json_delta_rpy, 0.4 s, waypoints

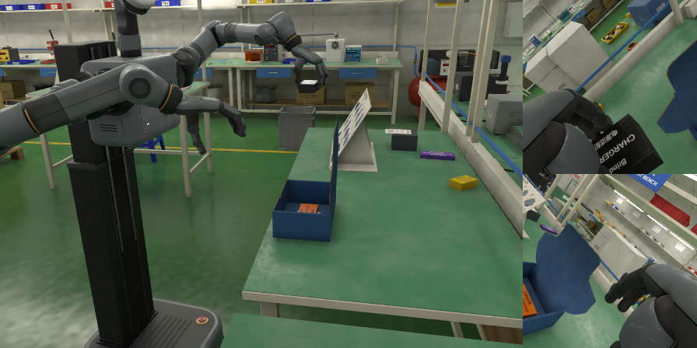R 446 -268 1129, 29 23 -93, 71 59 37, 78, tips 17 -1 123, 28 93 125, 6 94 124, -17 94 121. L 523 317 1160, 1 0 -100, -100 1 -1, 49, tips 17 -13 124, 26 -79 125, 6 -79 125, -15 -79 121. Base. Camera 862 -1178 1413, -31 88 -35, 95 32 -2

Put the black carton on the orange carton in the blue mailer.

{"right": {"position": {"x": -0.1, "y": -0.1, "z": 0.0}, "thumb": {"thumb_x": 0.1, "thumb_y": 0.1, "thumb_z": 0.0}, "index": {"index_x": 0.1, "index_y": 0.1, "index_z": 0.0}, "ring": {"ring_x": 0.1, "ring_y": 0.0, "ring_z": 0.0}}, "left": {"position": {"x": 25.1, "y": -84.1, "z": -118.0}, "rotation": {"roll": 0.0, "pitch": 0.1, "yaw": -8.4}, "grip": 0.36, "thumb": {"thumb_x": 0.4, "thumb_y": -10.8, "thumb_z": -1.0}, "index": {"index_x": -0.4, "index_y": 5.8, "index_z": -1.1}, "middle": {"middle_x": 0.0, "middle_y": 2.3, "middle_z": -0.7}, "ring": {"ring_x": 0.0, "ring_y": 1.2, "ring_z": -0.1}}, "base": {"forward": -0.1, "left": 0.0, "turn_left": 0.0}}
